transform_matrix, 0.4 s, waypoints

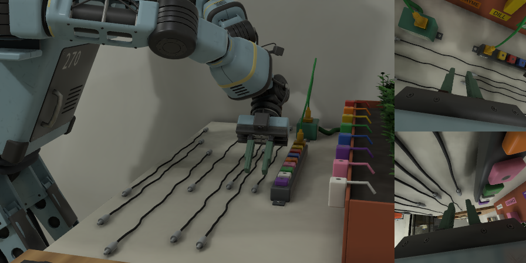R 553 -161 49, -10 -73 -67, 99 -13 -1, 26. L 560 205 112, 37 -3 -93, -2 -100 2, 26. Base. Camera 606 -1312 386, -15 96 -22, 99 15 0
right matrix: 0.081 0.992 -0.098 0.553 0.667 -0.127 -0.734 -0.161 -0.740 -0.006 -0.672 0.049; gripper: 0.026
left matrix: 0.927 -0.022 0.374 0.560 -0.012 -1.000 -0.028 0.205 0.374 0.021 -0.927 0.112; gripper: 0.026
base: 0.000 0.000 0.000

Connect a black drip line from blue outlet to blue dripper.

right matrix: 0.089 0.990 -0.108 0.553 0.676 -0.140 -0.724 -0.166 -0.732 -0.009 -0.682 0.036; gripper: 0.023
left matrix: 0.928 -0.020 0.373 0.560 -0.011 -1.000 -0.026 0.205 0.373 0.020 -0.928 0.112
